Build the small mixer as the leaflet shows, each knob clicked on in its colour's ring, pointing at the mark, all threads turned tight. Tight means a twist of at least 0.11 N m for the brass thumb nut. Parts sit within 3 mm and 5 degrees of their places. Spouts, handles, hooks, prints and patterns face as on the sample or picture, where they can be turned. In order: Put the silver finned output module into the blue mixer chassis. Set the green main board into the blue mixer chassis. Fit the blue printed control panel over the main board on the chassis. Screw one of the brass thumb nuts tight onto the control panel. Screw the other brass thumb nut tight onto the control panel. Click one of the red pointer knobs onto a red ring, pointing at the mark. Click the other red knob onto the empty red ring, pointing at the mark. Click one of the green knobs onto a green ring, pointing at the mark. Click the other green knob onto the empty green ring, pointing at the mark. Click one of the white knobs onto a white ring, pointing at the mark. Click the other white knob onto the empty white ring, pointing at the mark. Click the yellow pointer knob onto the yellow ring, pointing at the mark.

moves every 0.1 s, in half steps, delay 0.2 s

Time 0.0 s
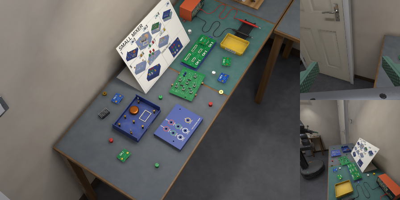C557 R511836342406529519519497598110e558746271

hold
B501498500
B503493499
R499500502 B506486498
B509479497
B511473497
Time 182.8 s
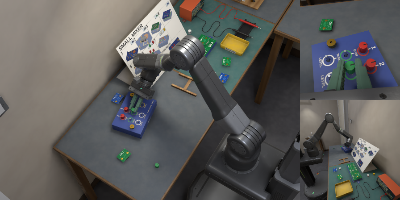C557 R460891489455563436418500558017e522779482

hold
R502504499
R502512499
R502518499
R502518499
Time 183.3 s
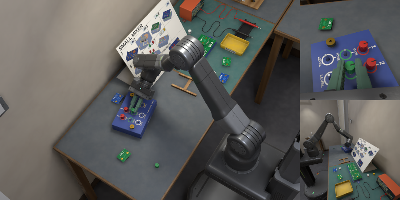C557 R460892489455563437418500558017e521780482

R500516497
R500520497
R500522497
R500518497
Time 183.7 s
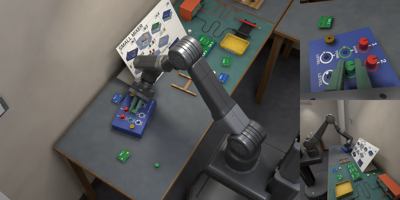C557 R460895489454562436418499558017e520782484

R500512497
R500504497
R500502497
hold
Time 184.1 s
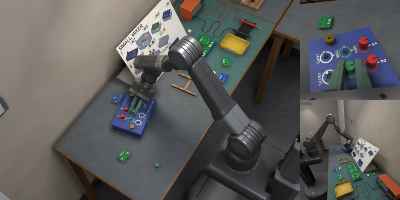C557 R460895489454562436418499558017e520782484

hold
R502498499500500500500
hold
hold
hold
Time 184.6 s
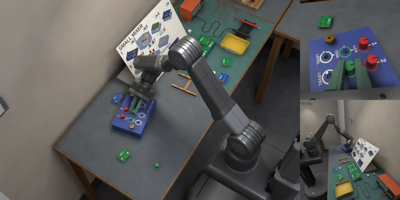C557 R460895489455562436418500558017e520782484

R502498499500500500510
R502498499500500500509
hold
hold
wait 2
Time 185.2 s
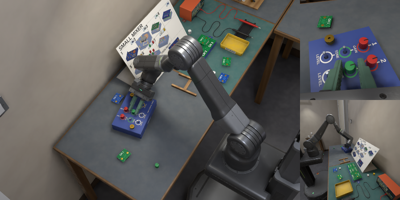C557 R460895489455562436418500558026e521782484

R500496497
R500484497502500499500
R502468496500502497510
R504448492500508497500
R505442483499516496500
R509458473497528492500
